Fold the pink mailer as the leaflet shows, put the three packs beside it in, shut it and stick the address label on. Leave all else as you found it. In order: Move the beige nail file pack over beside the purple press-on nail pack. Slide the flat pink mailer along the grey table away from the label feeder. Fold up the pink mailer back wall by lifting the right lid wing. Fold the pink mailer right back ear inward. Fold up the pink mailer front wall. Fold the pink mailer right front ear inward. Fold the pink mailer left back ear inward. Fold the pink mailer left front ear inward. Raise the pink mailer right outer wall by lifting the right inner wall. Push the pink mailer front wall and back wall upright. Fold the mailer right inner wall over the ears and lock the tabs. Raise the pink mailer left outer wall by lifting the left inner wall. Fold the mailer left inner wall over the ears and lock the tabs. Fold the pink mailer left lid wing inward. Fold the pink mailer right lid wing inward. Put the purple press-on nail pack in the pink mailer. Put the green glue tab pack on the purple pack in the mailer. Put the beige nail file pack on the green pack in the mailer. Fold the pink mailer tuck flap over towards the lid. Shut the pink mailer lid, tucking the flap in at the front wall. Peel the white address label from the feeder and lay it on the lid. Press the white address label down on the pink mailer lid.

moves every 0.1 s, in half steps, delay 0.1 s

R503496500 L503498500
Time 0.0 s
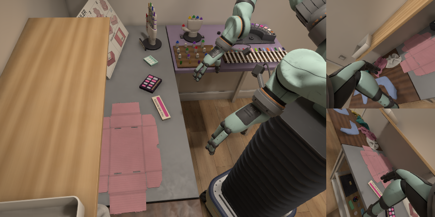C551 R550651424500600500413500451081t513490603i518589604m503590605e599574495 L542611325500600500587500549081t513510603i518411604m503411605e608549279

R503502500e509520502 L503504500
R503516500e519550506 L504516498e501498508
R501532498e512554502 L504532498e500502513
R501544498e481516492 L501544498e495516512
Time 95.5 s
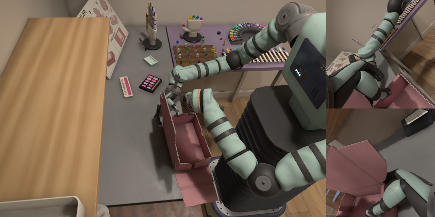C551 R514689397529521406411543482070t512498604i518581605m504581605e591667469 L533678400493600503520504402031t513482604i518438605m504439605e577649315

R476490540504494483500 L525500474499468507500
R480492554501494498500e480484512 L525500471499466507500
R491494558496494520500 L523500470500464506500t500502500i500499500m500498500
R503496555494494532500 L521498468499464504500e539530491
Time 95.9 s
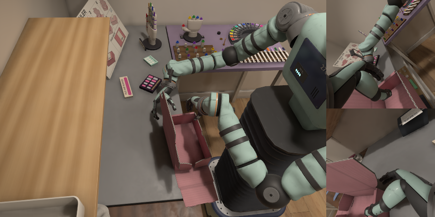C551 R510688405533520408415548480071t512498604i518581605m504581605e587664472 L538678395487599501542506409035t513484605i518437605m504437605e584654310

R513494550496492536500t500502500i500498500m500498500 L520496464500466503500
R531484544506490534500t500506501i500497500 L518498457502468501500
R546476536514488530500t500502500i500499500 L514498449503468497500t500503500i500498500m500498500
R549474523516484527500 L513496441507468495500
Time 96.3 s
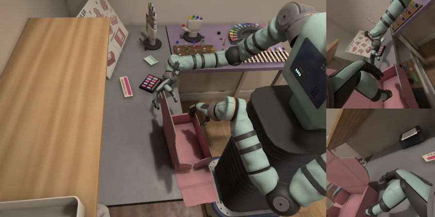C551 R513687417533528410407526474067t513499604i518579605m504580605e592665475 L542678387485599498564508424037t513486605i518436605m504435605e593660307

R543474511519482524500i499500500 L514496434510468495500t500502500
R539476497520482522500t500505500i500496500m500498500 L515496429511468493500
R536478488520482522500t500501500i500498500 L515496426514466493500t500502500i500497500m500498500
R533480483522482521500t500506500i500497500m500498500 L515496426514466493500
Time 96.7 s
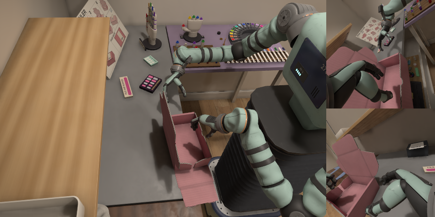C551 R522682420536547420407512465065t513501604i517578605m504579605e599664483 L545678373490599502581509443041t513488605i518434605m504433605e603663299

R528482479520484520500t500498500i500501500 L516496435514470493500
R517488486512490510500t500498500 L509498461508482496500
L503498487
R502498501500500500500
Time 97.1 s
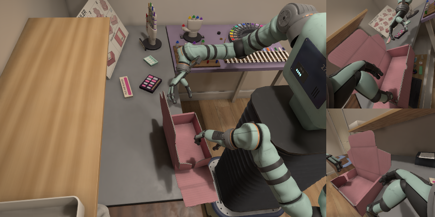C551 R528680417537562431410505456061t513503605i518576605m504577605e599663485 L547678360493599509592510461045t512489605i518432605m504432605e614664292

hold
hold
hold
hold
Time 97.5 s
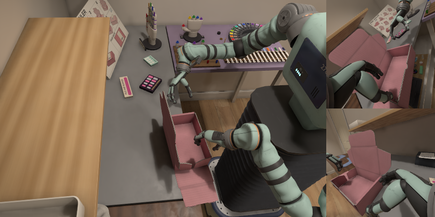C551 R528680417537563432410505456063t512501605i518577605m504577605e599663485 L547678360493599509592510462045t512490605i518432605m504432605e614664292

L504496501
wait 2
L501498498
R501496498
R506494492506496505500 L503498484506492500500
